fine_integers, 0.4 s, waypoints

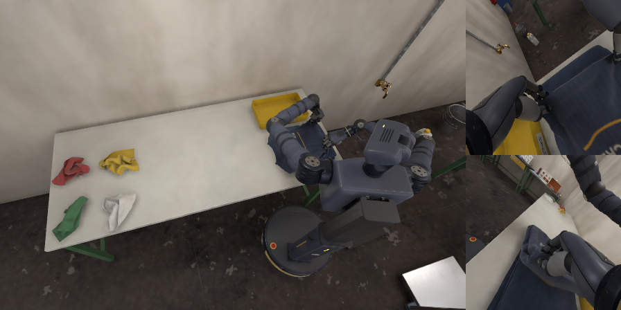R 398 -10 936, -9 24 -97, -34 90 26, 0, tips 16 44 122, 20 60 126, 4 58 125, -13 55 122, -27 55 110. L 587 62 936, -7 17 -98, -35 92 18, 2, tips 19 -40 124, 27 -57 127, 5 -57 126, -13 -50 122, -28 -51 110. Base. Camera -426 562 2170, 50 0 -87, 8 -100 5
39766,-995,93650,5503,-30181,-4009,9,1630,4430,12198,2009,6030,12560,447,5849,12474,-1274,5454,12195,-2713,5534,10955,58677,6234,93561,5560,-30440,-2796,246,1903,-3967,12405,2711,-5727,12658,471,-5698,12605,-1257,-5001,12239,-2777,-5117,10952,0,0,0

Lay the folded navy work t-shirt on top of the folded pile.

41519,-5526,89771,5459,-29886,-5131,0,1926,7134,10701,1979,4069,11744,472,4980,12074,-1239,5391,12187,-2702,5532,10956,60312,1634,89758,5542,-30287,-3590,0,2010,-7296,10658,1920,-3604,11701,456,-4611,12107,-1217,-4965,12145,-2769,-5114,10953,1,0,2
